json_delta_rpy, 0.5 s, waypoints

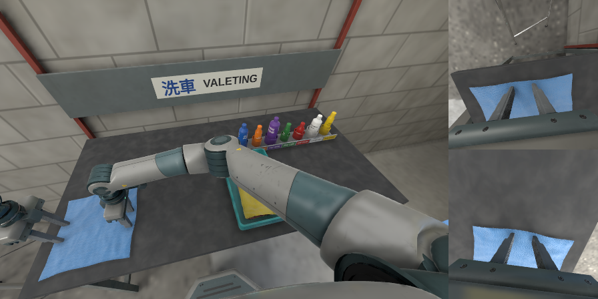R 452 293 15, -1 13 -99, -100 -3 0, 48. L 447 526 15, 1 -14 -99, 100 2 1, 48. Base. Head -12 48. Camera 132 -12 685, 65 -14 -74, -21 -98 0

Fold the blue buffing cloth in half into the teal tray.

{"right": {"position": {"x": -0.4, "y": 0.1, "z": -3.1}, "grip": 0.32}, "left": {"position": {"x": -0.5, "y": -0.3, "z": -3.6}, "grip": 0.32}, "base": {"forward": 0.0, "left": -0.1, "turn_left": 0.0}}
